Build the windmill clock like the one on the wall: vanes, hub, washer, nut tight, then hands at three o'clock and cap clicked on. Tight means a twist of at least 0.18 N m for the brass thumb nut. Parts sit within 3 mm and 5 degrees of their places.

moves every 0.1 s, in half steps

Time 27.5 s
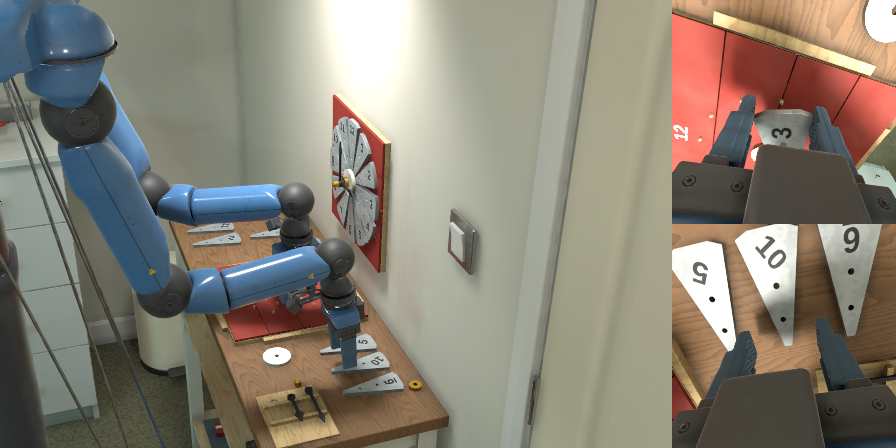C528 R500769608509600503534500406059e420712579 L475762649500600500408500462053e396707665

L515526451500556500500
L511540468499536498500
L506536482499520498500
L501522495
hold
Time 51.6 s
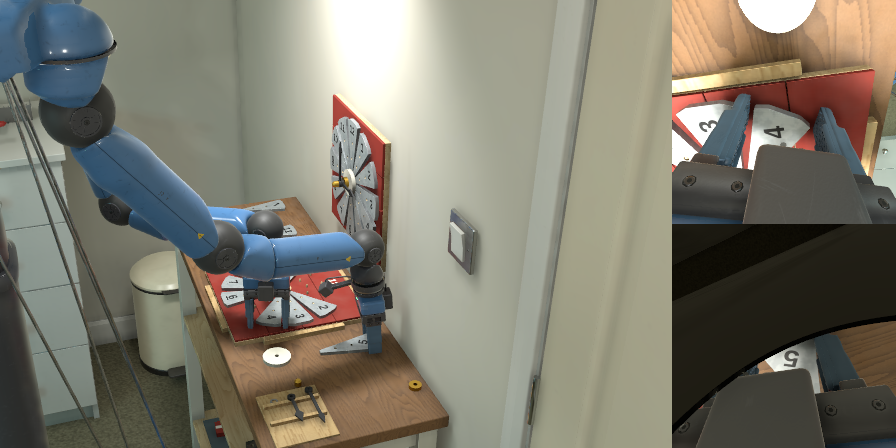C528 R515777632509600501515500401053e442698595 L460773641500600500400500499063e383712664

hold
hold
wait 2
R498496501500498500500 L500496500
R494486501500492500500 L500490500
R484472505500478500500 L499474503
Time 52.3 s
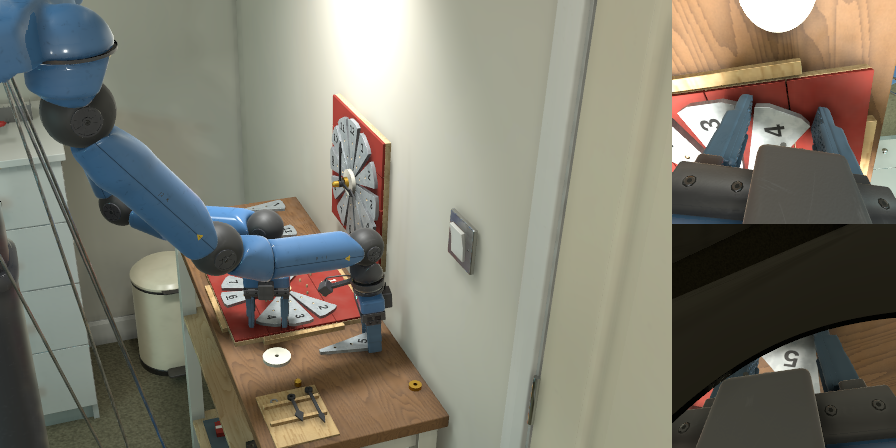C528 R515776632509600502518500402053e441699594 L460772642500600500400500499059e383712664

R469462507500458500500 L499452505500498500500
R457464510500438500500 L497442523498490501500
R446480511500422500500 L496446547496480500500
R441494515500414500500 L496462575495468499500
R439500516500412500500 L497482600492460498500
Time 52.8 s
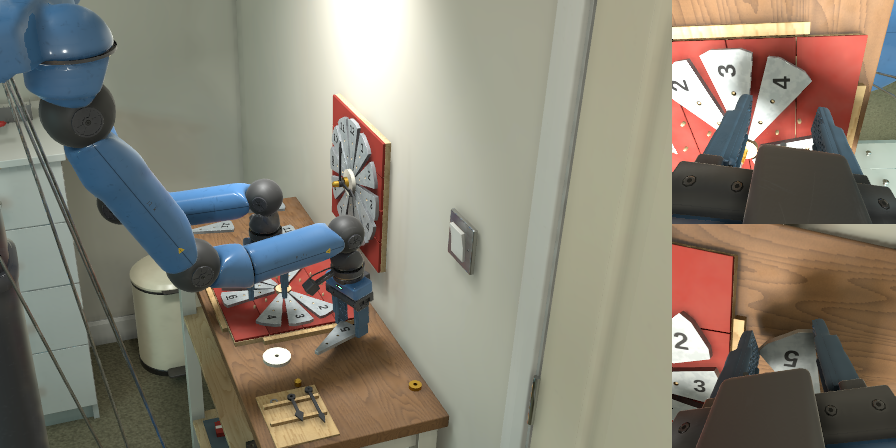C528 R502769635507600507571500430053e430706590 L459759652501600497401500484059e381713668

R438500517498410501500 L497494614490454499500
R439500516498410501500 L497500619492450498500
R439500516500410500500 L497500619492450495500
R438500514500410500500 L495500620492450495500
R438500514500410500500 L495500620492450495500
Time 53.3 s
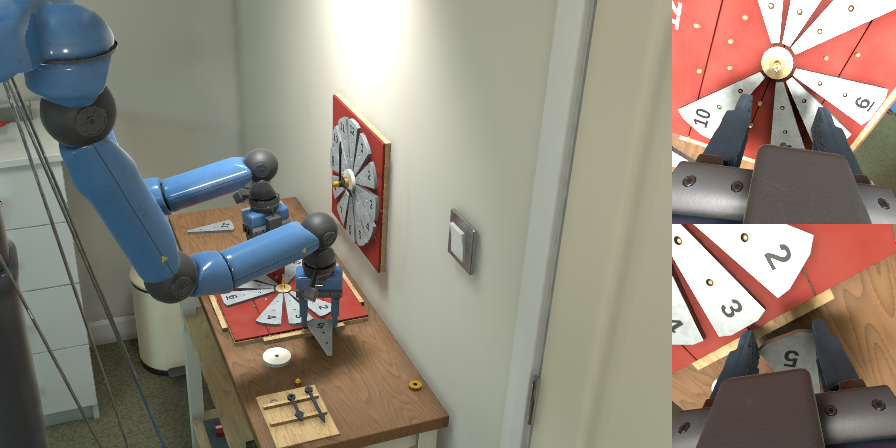C528 R485769639500600509600499509053e420710588 L458758684508599489419500441059e376714675

R438500514500412500500 L495500620493450492500
R439500516500412500500 L496500621495450491500
R439500516498410501500 L495500620496450493500
R441500515498410501500 L498500620498450492500
R440500513500410500500 L498500620497450490500
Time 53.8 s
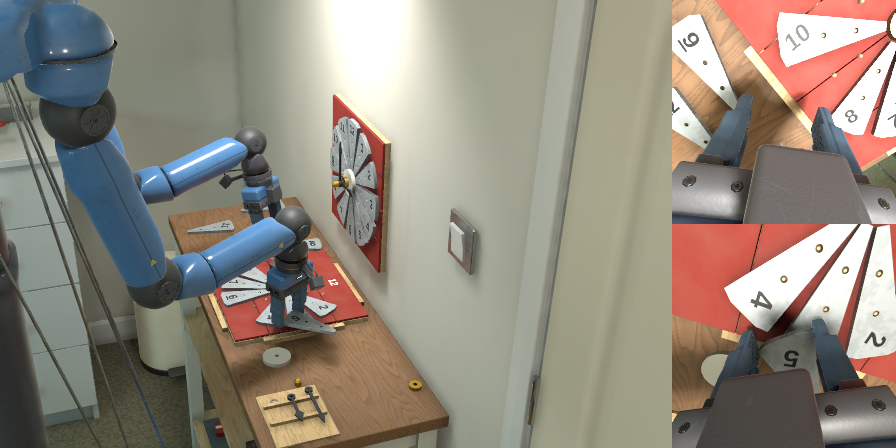C528 R468769643493600505558500582053e413712586 L457758718520597490456499410059e377713683

R438500514501410502500 L497500619498450489500
R439500516501412502500 L497500619501450490500
R439500516500412500500 L495500620501450490500
R441500515500412500500 L498500620501450490500
R444500512500418500500 L498498620501450490500
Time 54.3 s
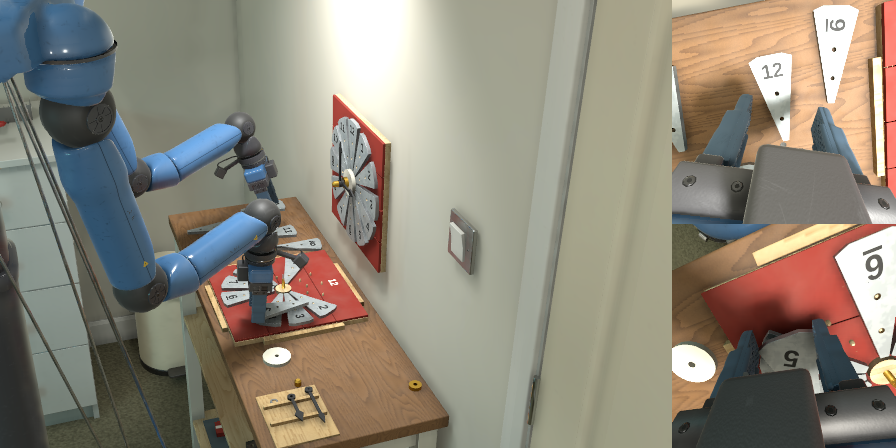C528 R451770647492600498476500597053e407713585 L455759751532595501503500400059e381710694

R452500510500430500500 L498498620503450489500
R466500509500450500500 L498502616504452491500
R481500504501472502500 L499506610504454491500
R491500501501488502500 L499518592505462492500
L500536566504472495500
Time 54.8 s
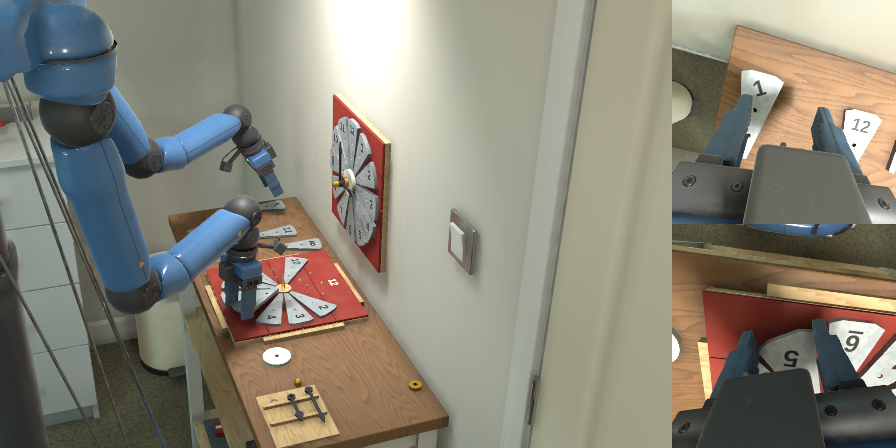C528 R443770649493600495439500579053e405714584 L454760780537592516543499409059e385704707

L501540537503484498500
R502498499500500500500 L502528515502494499500
L502514503502498499500
L502506499
hold
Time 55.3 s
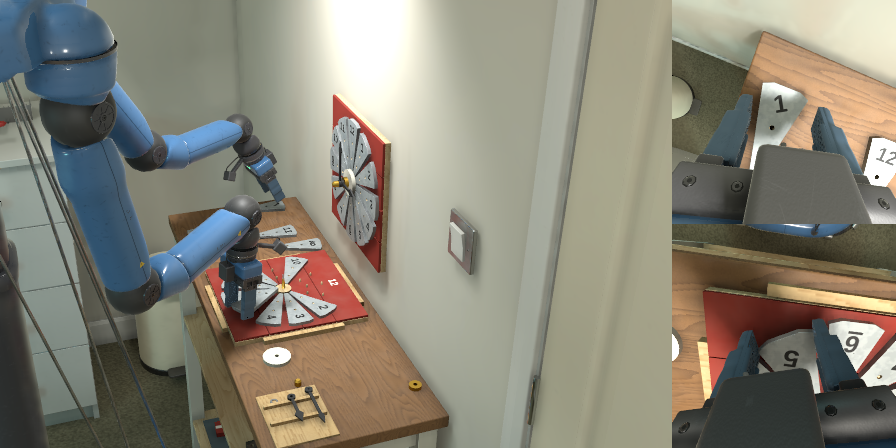C528 R443770649493600495439500579053e405714584 L454768787536591522552500415059e387702710

hold
hold
hold
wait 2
L501498497
hold
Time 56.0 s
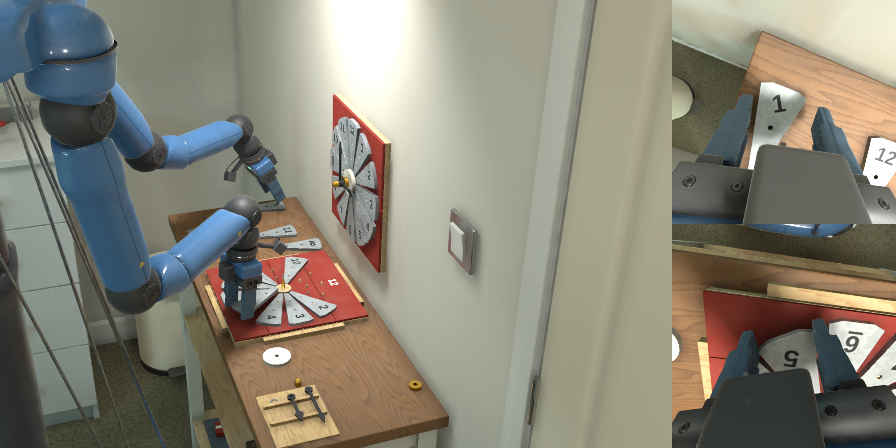C528 R443770649493600495439500579053e405714584 L454768787536591522552500415059e387702710

hold
hold
R498502501 L509500506
R498506501500498500500 L519500512
R500512500 L524508513
R500516500 L522520513
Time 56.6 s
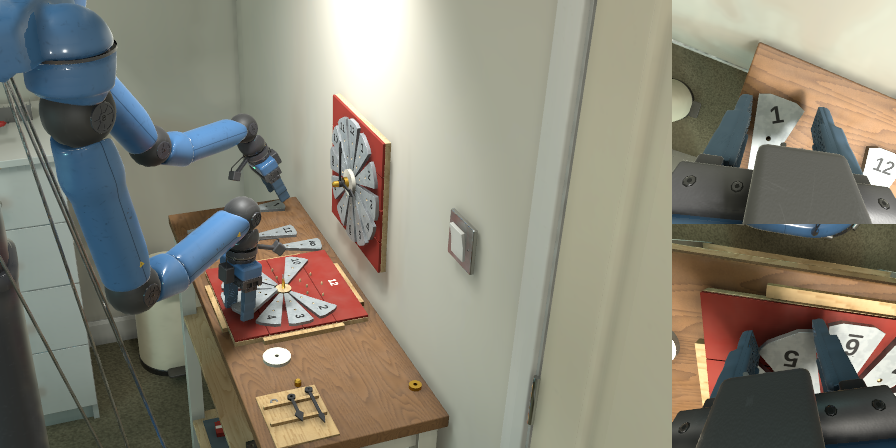C528 R443771649493600495438500578053e405714585 L458769789536591522552500415059e390699713

R500512500 L515528510
R500508500 L505534504
L499530498
L498518501
hold
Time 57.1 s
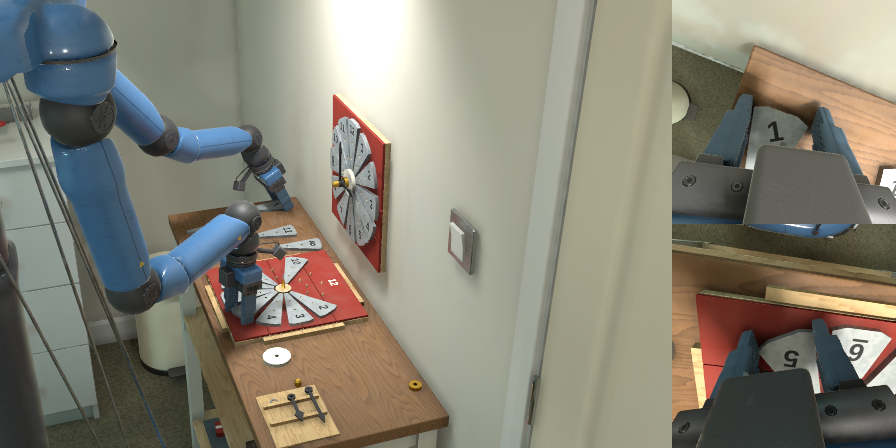C528 R443773649493600495438500578053e405714584 L460776790536591522552500415059e393695717

L500502500
hold
hold
R500502500500500500510 L500502500500500500485
R500502500500500500506
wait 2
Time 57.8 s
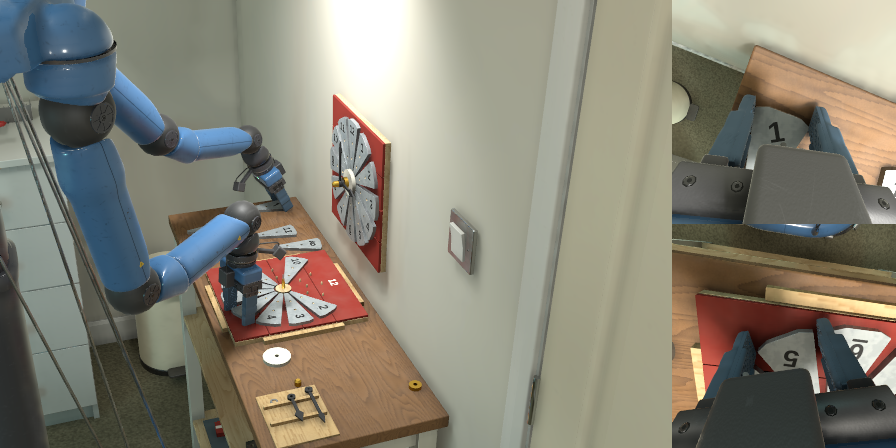C528 R443773649493600495438500578063e405714585 L459776790536590522552500415054e393695717

hold
hold
hold
hold
R500496500 L502496499
R500486500 L501488497
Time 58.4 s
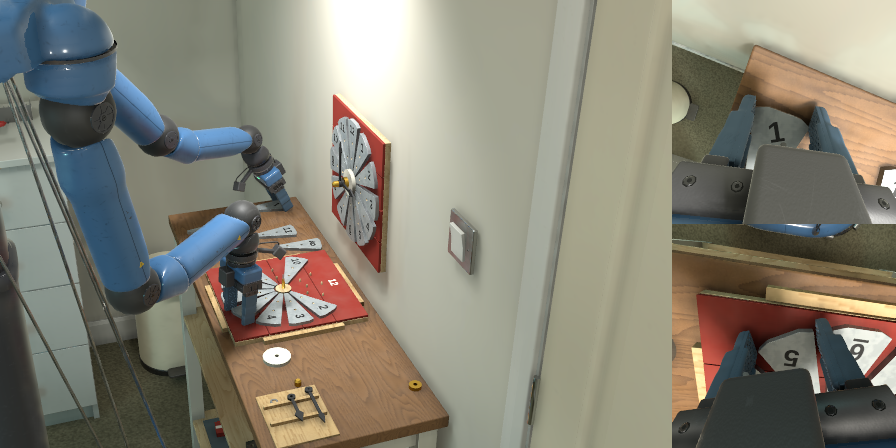C528 R443772649493600495438500578059e405714584 L460776790536591522552500415053e393695717

R505474492500502500513 L505474485500502500500
R514466480502506499500 L512460465500504500500
R530472456502512496500 L519462439500508500500
R549488431502520496500 L530478410500512500500
R563498411504526495500 L537492391500514500500
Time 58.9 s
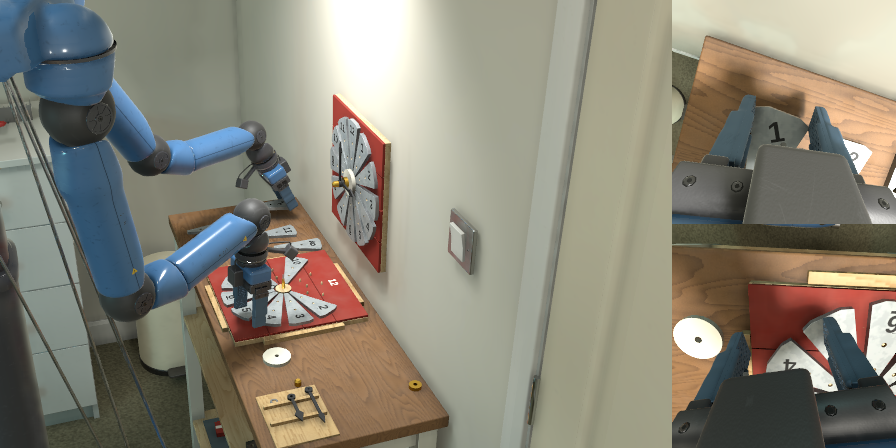C528 R452766637495600498448499585072e403715580 L465768774538591519546500411053e390703706

R572500403503528493500 L539498383500514500500
R566502409502526492500 L540500380500514500500
R552506427500522493500 L541502382500516500500
R535510453500516496500 L541500382497516499500
R516518476 L539500383497516499500
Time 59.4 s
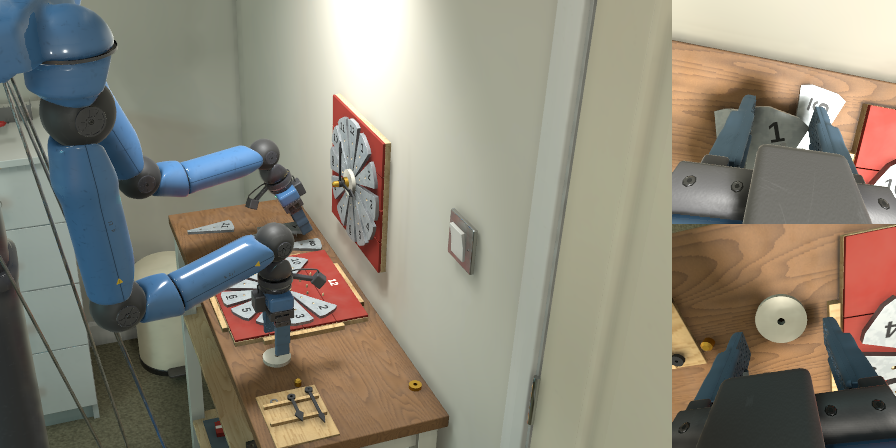C528 R465768618499600500466499594072e400715573 L475768744540591515534500406053e386709690

R506516491499502498500 L539500383500516500500
R502508499 L541500382500514500500
R500502500 L540500380499514498500
L538500381499516498500
L538500381498516501500
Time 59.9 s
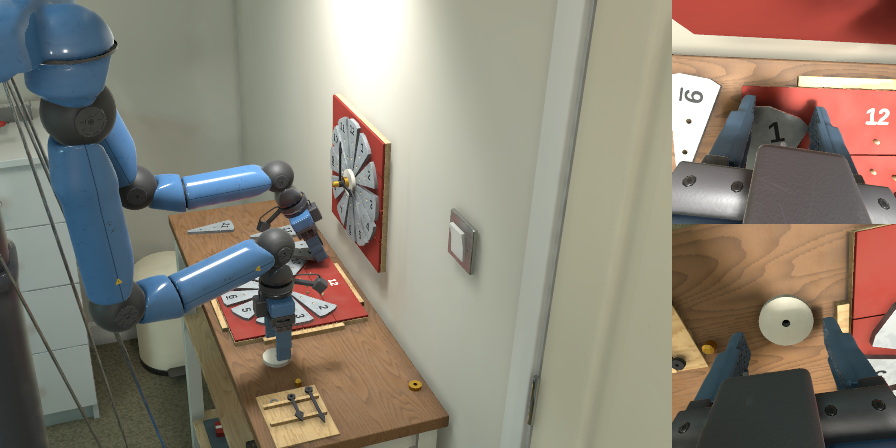C528 R466770617500600500466500594072e400715573 L487768708542591508519500402053e386711680

L541498382498516501500
L541500382499516498500
L539500383499514498500
L535498392500514500500
L529498408498512501500
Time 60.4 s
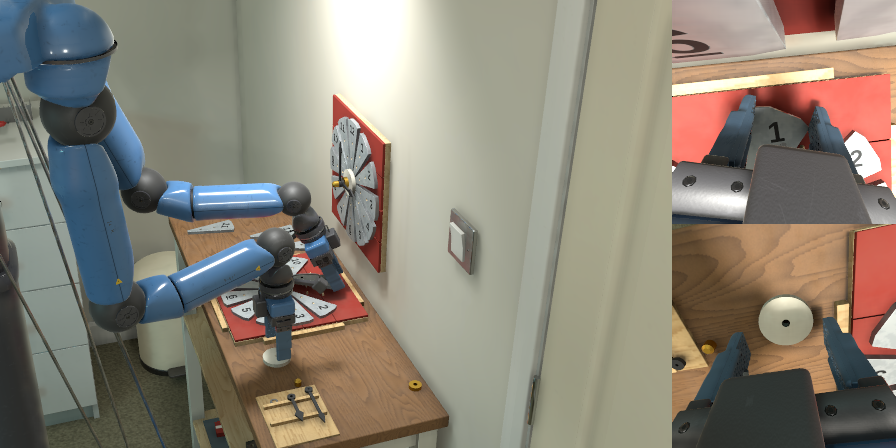C528 R466770617500600500466500594072e400715573 L498768676542591503505500400053e393709673

L522498435498508501500
L512500465500504500500
L506498487
L501500497499502498500
hold
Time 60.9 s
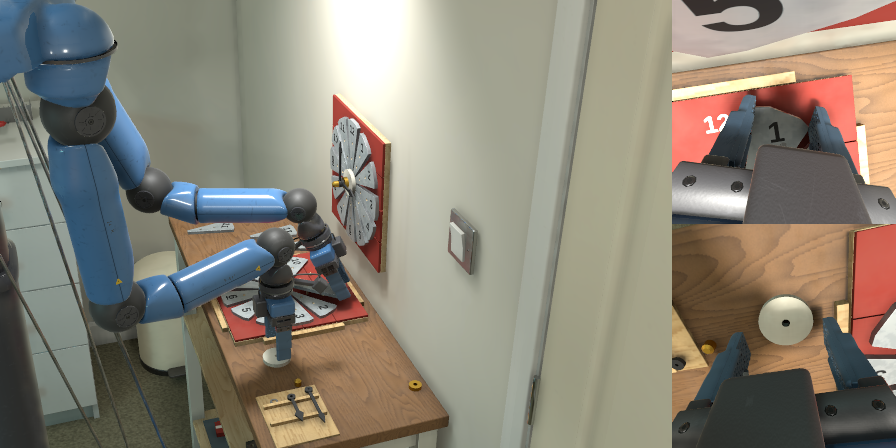C528 R466770617500600500466500594072e400715573 L501768669542591501502500400053e396708670

hold
hold
L500502500
L500506500
L500510500
L500514500
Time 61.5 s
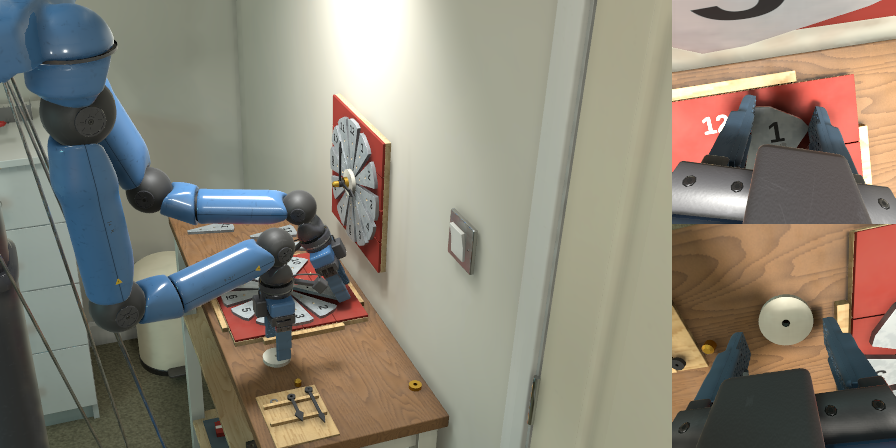C528 R466770617500600500466500594072e400715573 L501769669543590501502500400053e396708671

L500512500500498500500
L500508500
L500504500500500500500
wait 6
L498502501500500500510
L498502501500500500506
